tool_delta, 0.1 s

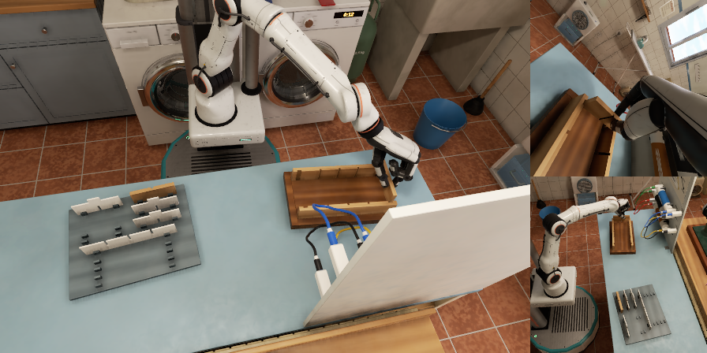R 402 816 528, 10 91 -40, 99 -10 2, 0, tips 21 54 176, 24 81 178, 9 61 97, -14 57 87, -28 53 81. Camera 1733, 4 84 55, 100 -5 0

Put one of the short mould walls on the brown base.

R502499504t503523492i503479491m500500500r500500500l501500500
